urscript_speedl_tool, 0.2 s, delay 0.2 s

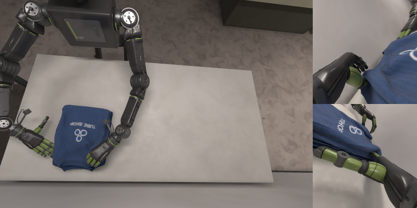R -537 937 53, 22 96 -15, 81 -27 -52, 96, tips 122 3 32, 27 144 97, 3 154 101, -18 145 97, -40 121 88. L -256 856 -36, -46 77 -44, 56 64 53, 24, tips 15 -25 124, 21 -65 125, 4 -63 125, -12 -62 122, -27 -67 109. Base. Camera 1740, 9 95 31, 100 -10 0

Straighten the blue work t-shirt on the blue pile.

speedl(in_tool([0.000, 0.000, 0.000, 0.00, 0.00, 0.00]), a=5) # right
rq_move(0) # right
set_thumb([0.000, 0.000, 0.000]) # right
set_index([0.000, 0.000, 0.000]) # right
set_middle([0.000, 0.000, 0.000]) # right
set_ring([0.000, 0.000, 0.000]) # right
set_little([0.000, 0.000, 0.000]) # right
speedl(in_tool([-0.001, 0.003, -0.012, 0.00, 0.00, 0.00]), a=5) # left
rq_move(223) # left
set_thumb([0.000, -0.010, 0.000]) # left
set_index([0.000, 0.012, 0.000]) # left
set_middle([0.000, 0.016, 0.000]) # left
set_ring([0.000, 0.019, 0.000]) # left
set_little([0.000, 0.016, 0.000]) # left
set_base([0.000, 0.000, 0.00])
